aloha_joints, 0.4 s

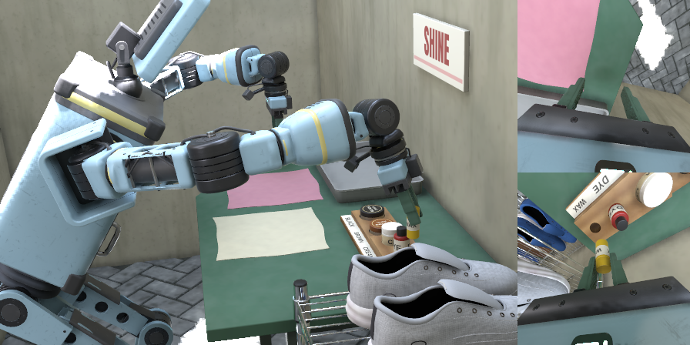R joints 139 47 -100 62 -94 80 -140, 690 -451 140, 31 -14 -94, 41 91 0, 23. L joints 136 55 -95 97 98 -94 42, 536 325 102, 0 -1 -100, 0 100 -1, 66. Torso joints 304. Base. Camera 278 -1683 694, 9 94 -33, 99 -12 -8
[2.379, 0.966, -1.658, 1.698, 1.715, -1.648, 0.731, 0.60, 2.430, 0.815, -1.752, 1.090, -1.633, 1.402, -2.447, 0.21, 0.304, 0.000, 0.000, 0.000]

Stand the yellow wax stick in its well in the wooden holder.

[2.379, 0.966, -1.659, 1.697, 1.715, -1.648, 0.730, 0.60, 2.356, 0.820, -1.771, 1.106, -1.679, 1.336, -2.316, 0.14, 0.304, 0.000, 0.000, 0.000]
